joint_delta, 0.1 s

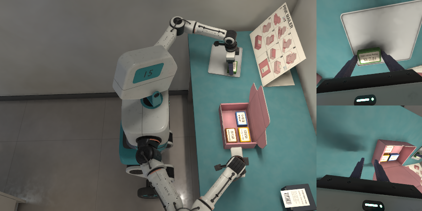R joints 114 65 -109 113 104 -58 46, 489 -204 996, 31 40 -86, -7 91 40, 39. L joints 96 63 -99 83 92 -74 7, 552 413 909, 21 -5 -98, 23 97 0, 94. Torso joints 344. Base. Camera 149 -613 2329, -4 47 -88, 100 -1 -5

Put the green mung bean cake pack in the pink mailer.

L500500500500500500500497 B500500500
